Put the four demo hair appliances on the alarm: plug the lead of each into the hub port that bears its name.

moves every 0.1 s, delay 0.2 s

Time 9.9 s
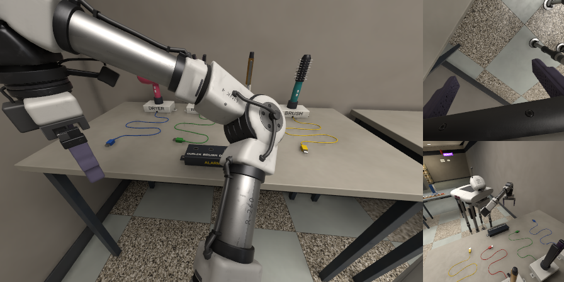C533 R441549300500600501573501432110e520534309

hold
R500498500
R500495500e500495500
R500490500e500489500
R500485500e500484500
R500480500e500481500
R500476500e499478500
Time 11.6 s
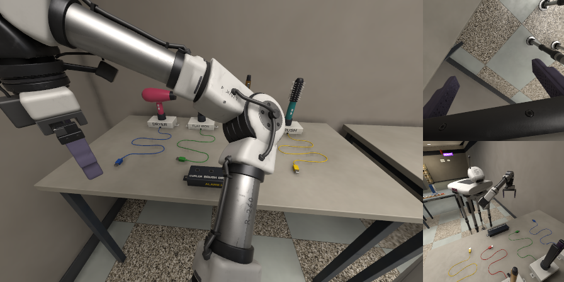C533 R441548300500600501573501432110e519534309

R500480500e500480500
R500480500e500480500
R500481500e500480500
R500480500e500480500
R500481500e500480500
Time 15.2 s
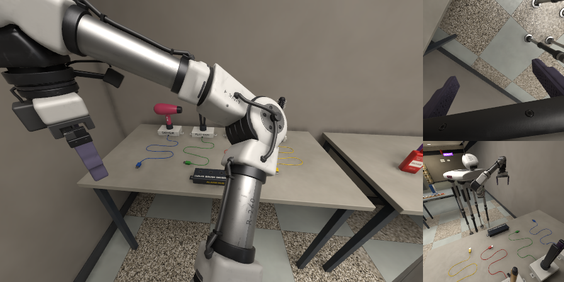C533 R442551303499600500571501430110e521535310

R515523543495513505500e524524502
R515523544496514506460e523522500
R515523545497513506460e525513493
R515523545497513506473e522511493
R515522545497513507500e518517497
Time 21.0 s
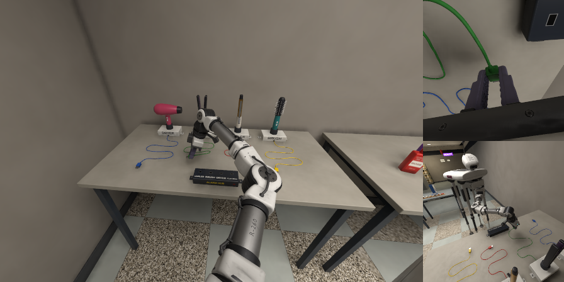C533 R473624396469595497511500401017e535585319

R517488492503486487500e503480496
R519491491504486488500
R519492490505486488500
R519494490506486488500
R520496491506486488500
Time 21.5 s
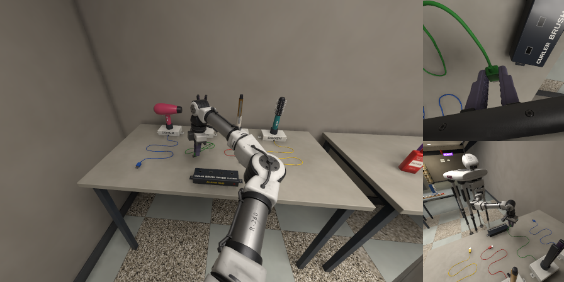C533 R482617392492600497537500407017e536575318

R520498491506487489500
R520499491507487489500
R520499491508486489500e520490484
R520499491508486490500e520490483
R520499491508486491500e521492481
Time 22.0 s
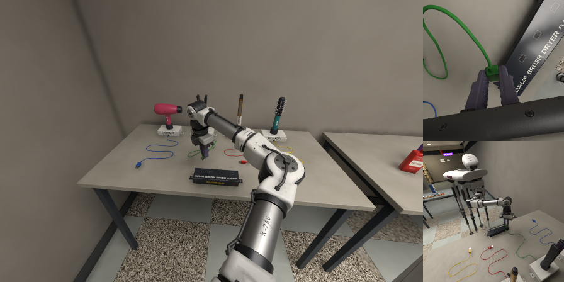C533 R493615387513599510559500419017e544570312

R519499492509486491500e521493480
R519499492510487491500
R518499492510487492500
R518499492511486493500
R518499492511486493500
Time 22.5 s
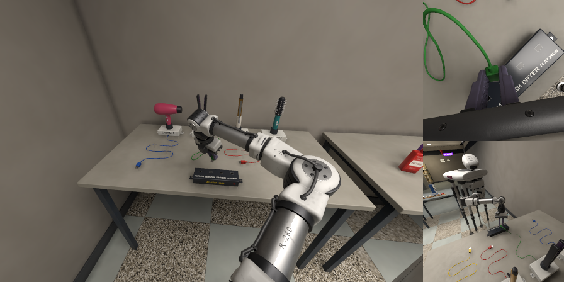C533 R503614382525592531578500437017e555566302

R518499492511486493500
R517500493511486494500
R517501493512486495500e523505465
R517502492513486496500e523507461
R516503492513486496500
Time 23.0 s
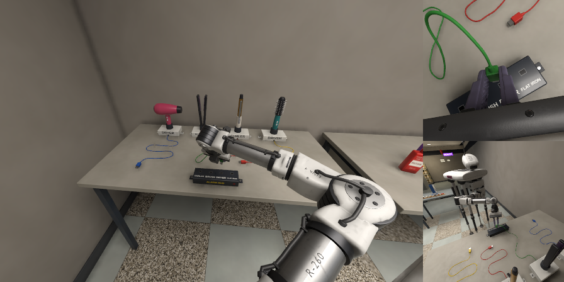C533 R512613378524580555591500460017e568566287

R515504492512487497500
R513505493512488498500
R511506494511489499500
R510509494507493499500
R509511495503497499500
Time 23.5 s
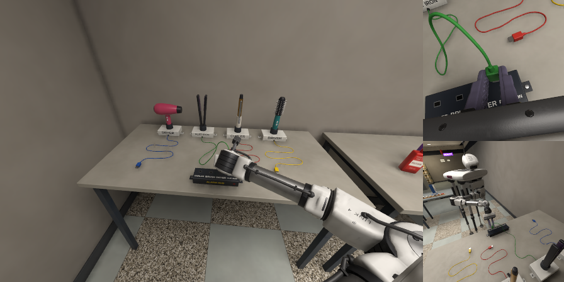C533 R520615374513564576599500483017e578573266

R506508497
hold
hold
hold
hold
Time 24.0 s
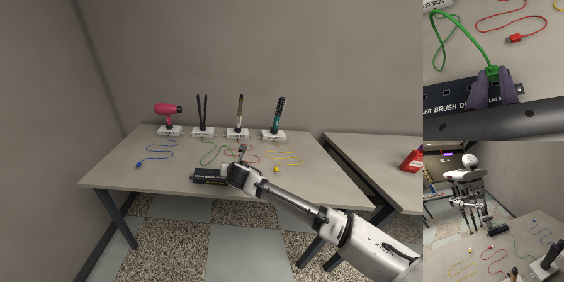C533 R524619372508558581600500490017e581579258

hold
hold
R500500501
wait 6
R499506499
R498512500500499500500
R497512501
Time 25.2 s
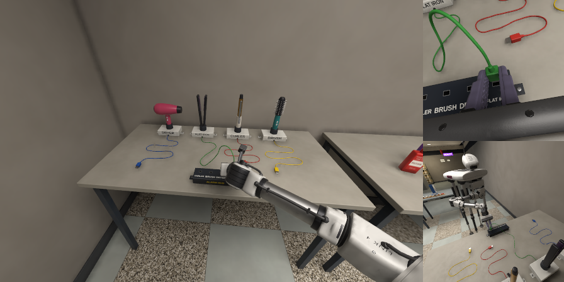C533 R524619372508558581599500490017e581578258

R499508502
R500506502
R500506502
R500507501
R500507500
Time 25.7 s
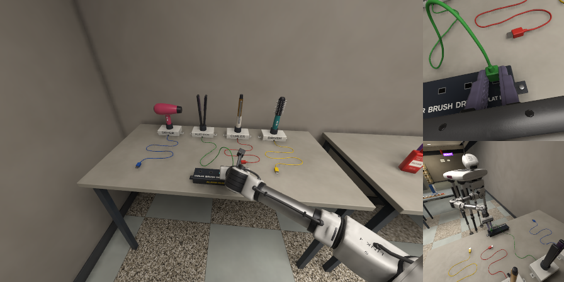C533 R523624373507558581600500491017e581582259

hold
hold
hold
R500504501
R500508501
R501511502
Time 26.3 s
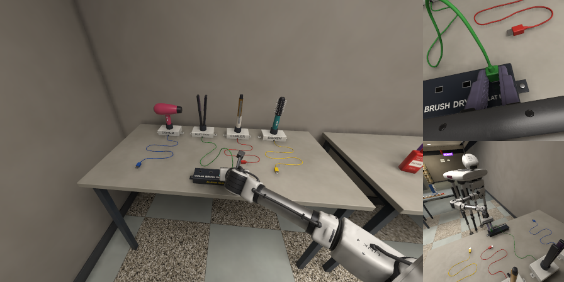C533 R523626373507558581600500491017e581584259

R501513503
R501511504
R501511504
hold
hold
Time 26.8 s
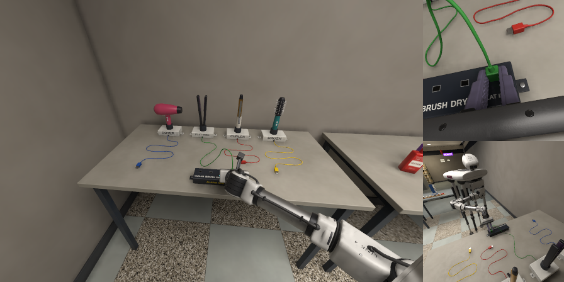C533 R523628374507557582600500491017e581586260

R500507503
R500503501
hold
R500502501
hold
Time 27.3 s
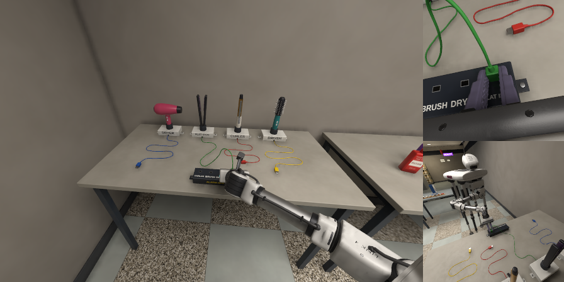C533 R523628373507558581600500491017e581585259

hold
R500501501
R500499500
hold
hold
R500499500500500500523
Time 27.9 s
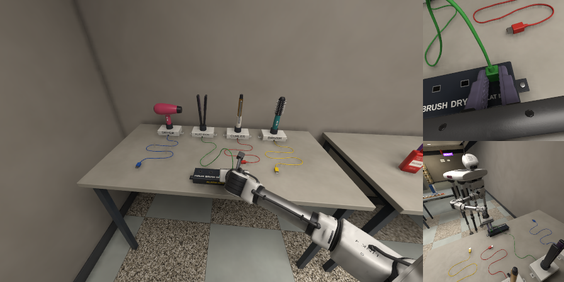C533 R523628373507558581600500491017e581585259

hold
hold
hold
hold
hold
hold
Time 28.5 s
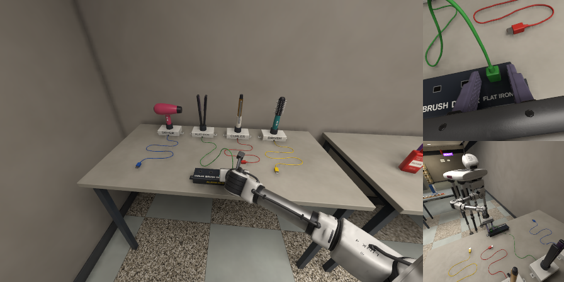C533 R523627373507558581600500491040e581584259

hold
R499491493498500500500
R499481486494500501500
R499473483489500501500
R498470484484500501500
R498468488482500502500
R498467490481500502500
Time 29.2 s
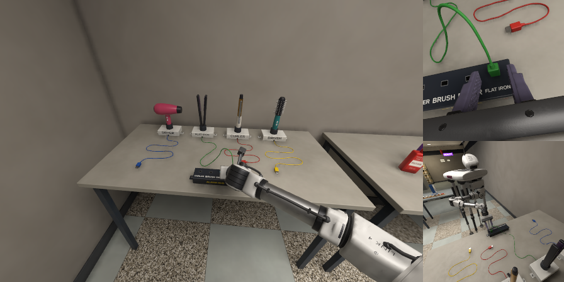C533 R523620368507565576600500491040e581574258

R498468492482500502500
R497470494483500502500
R498476496487500502500
R499483497491500501500e496497511
R500492498495500500500e499503508
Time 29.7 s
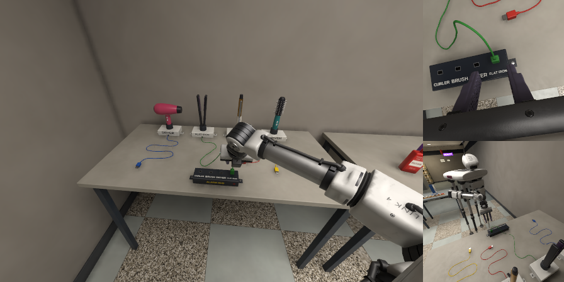C533 R522603363505586551600500490040e575555262

R500498500
hold
hold
hold
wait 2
R500501500
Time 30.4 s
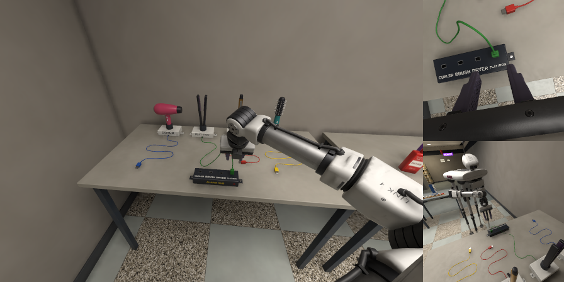C533 R522599363504590543600500490040e574554265

hold
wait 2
B504499500
B515496500
B530492500
R500502502 B544489500
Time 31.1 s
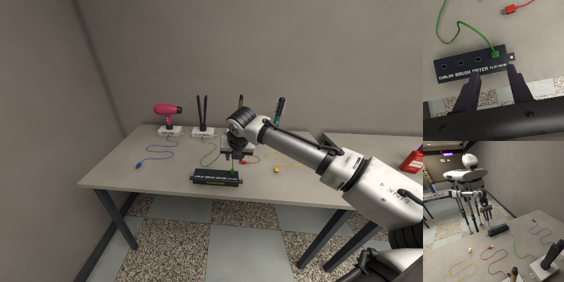C533 R522599363504590543600500490040e574554265

B552487500
B555486500
B552487500
B544489500
B531492500
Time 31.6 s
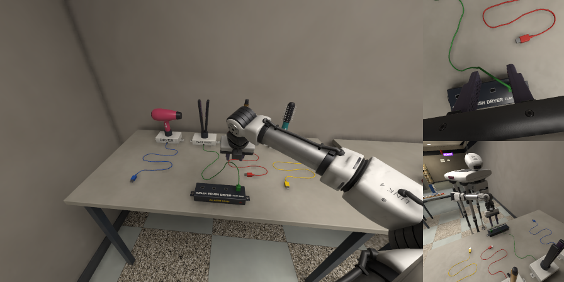C533 R522599362504590543600500490040e575554262

B515496500
hold
hold
hold
hold
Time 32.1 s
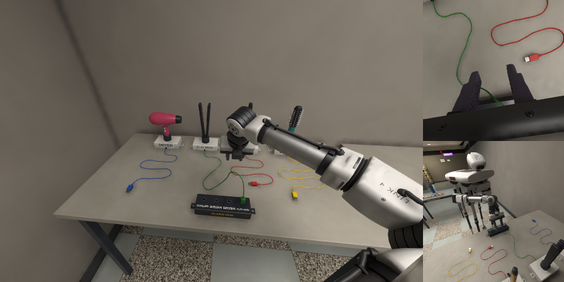C533 R522599363505590543600500490040e574554265

hold
hold
R486500500497500500500
R470501500493500501500e490501528
R456501500490500501500e484504542
R450501500489500501500
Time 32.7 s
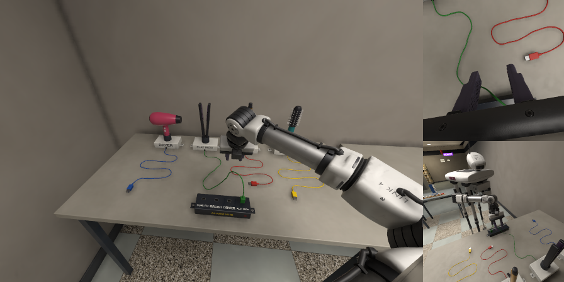C533 R520599363504591542600500490040e573554267

R446501500488500501500
R446501500488500501500e467491544
R445500500488500502500e464492542
R445499499488500502500e462494540
R446500499488500501500e459498539
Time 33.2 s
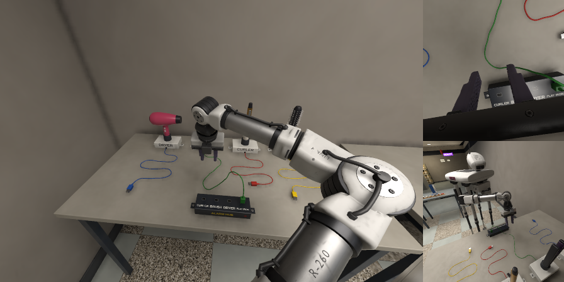C533 R494600362503597523600500490040e561553290

R446500500488500501500e457500536
R446500500488500502500e455502534
R446499500488500502500e454504531
R446500500488500502500e451506529
R445501500488500502500e448507526
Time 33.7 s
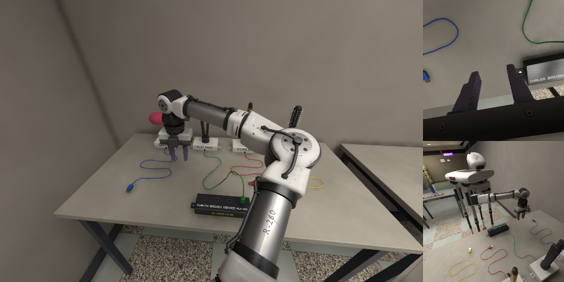C533 R465600362500600500599500490040e539551310

R445503500488500502500e448509522
R447507500488500501500e446509518
R450515500488500501500e446514516
R452522500488500502500e450522513
R457531500488500502500e453528511
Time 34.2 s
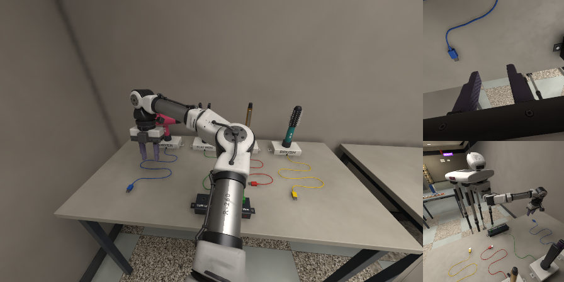C533 R436601362498597477599500490040e511555323

R462537500489500502500e457531508
R468538500490500502500e461531505
R473535500490500501500e463529500
R479527500493501501500e470520499
R486519500496501501500e482513498
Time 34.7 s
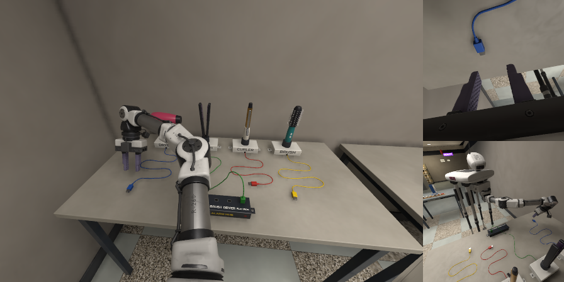C533 R416616362496591459600500490040e486570328

R493509500e492506499
Re497501500
R500500500
hold
hold
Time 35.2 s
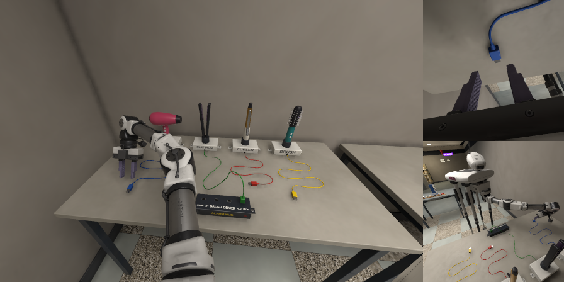C533 R408626361494586450599500489040e476576328

hold
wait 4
R499499499
hold
hold
hold
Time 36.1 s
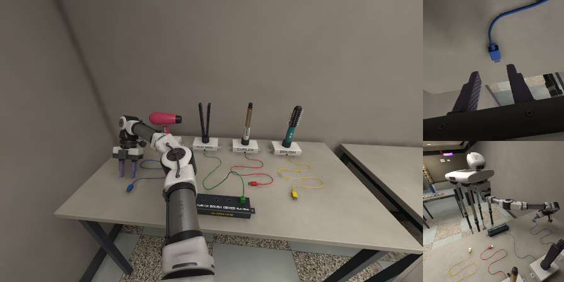C533 R408626361494587450599500489040e477576328

R501509497500499500500
R501518494500498500500
R501524493500497500500
R501523494
R502520494500499500500
R501516495
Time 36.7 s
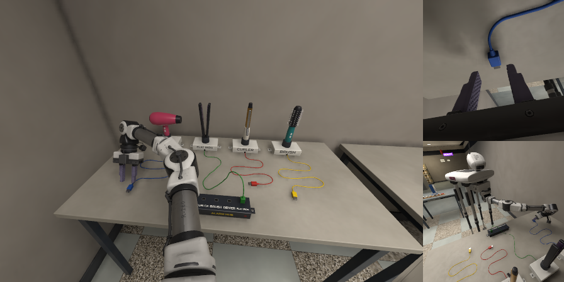C533 R408632359496587450600500492040e478579328

R500510497
R500504499
hold
R500500500500500500460
hold
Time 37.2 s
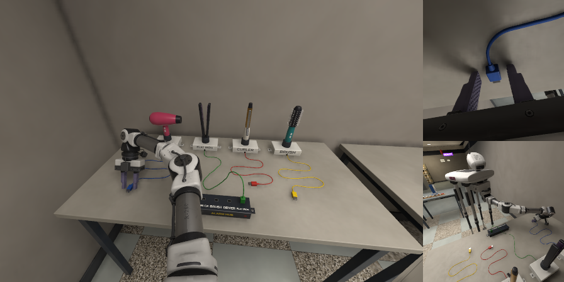C533 R408639357496587450600500493040e481583329

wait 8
R500500500500500500510
hold
hold
hold
hold
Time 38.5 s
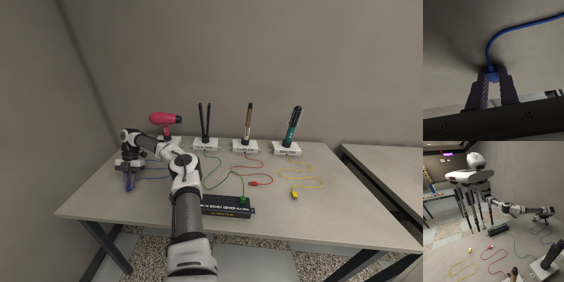C533 R408639357496587450600500493017e481583329

hold
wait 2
R500500502
R501499503500501499473
R501499502
hold
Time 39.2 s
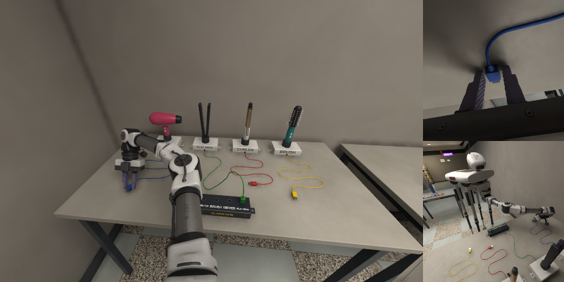C533 R408639357496587450600500493027e480583329

hold
hold
hold
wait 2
R500488500502500500500
R500475501505500500500e507479500
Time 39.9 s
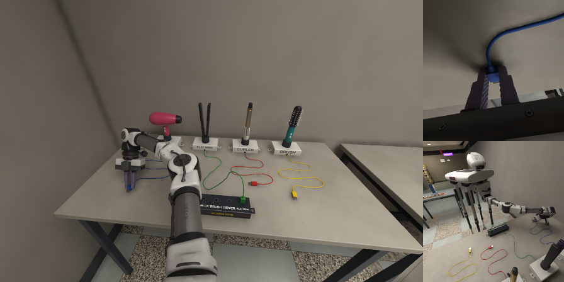C533 R409639358497587450600499492017e480583329

R500463502510500499500
R501456503515500499500
R501453504517500499500
R501453504517500499500e511461494
R500456503515500498500e507462491
